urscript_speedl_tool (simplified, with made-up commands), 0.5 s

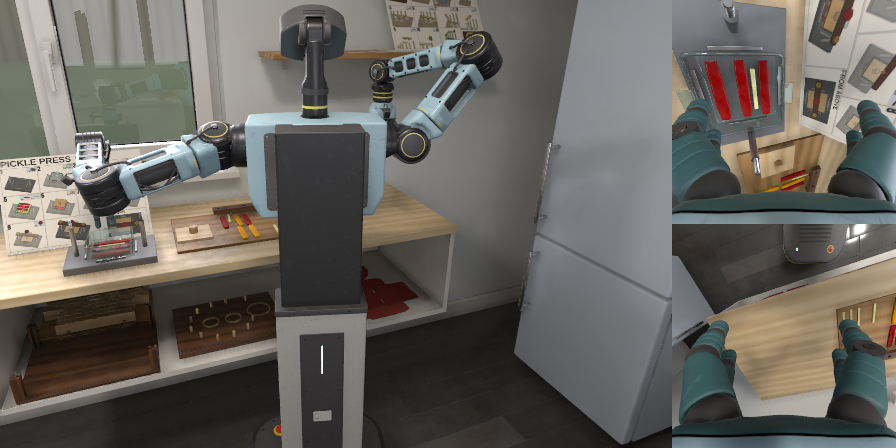R 141 339 1464, 0 100 0, -100 0 -10, 112, tips 19 -66 131, 19 66 131, -19 66 131, -19 -66 131. L -688 506 1337, -14 94 31, -36 -34 87, 112, tips 18 80 122, 19 -80 122, -19 -80 122, -19 80 122. Base. Camera 656, 0 38 92, 100 -1 0

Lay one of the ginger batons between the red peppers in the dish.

right: speedl(in_tool([0.000, 0.000, 0.000, 0.00, 0.00, 0.00]), a=5)
right: rq_move(0)
right: set_thumb([0.000, 0.000, 0.000])
right: set_index([0.000, 0.000, 0.000])
right: set_middle([0.000, 0.000, 0.000])
right: set_ring([0.000, 0.000, 0.000])
left: speedl(in_tool([-0.001, -0.038, 0.102, 0.00, 0.00, 0.00]), a=5)
left: rq_move(0)
left: set_thumb([0.000, 0.000, 0.000])
left: set_index([0.000, 0.000, 0.000])
left: set_middle([0.000, 0.000, 0.000])
left: set_ring([0.000, 0.000, 0.000])
set_base([0.000, 0.000, 0.000])
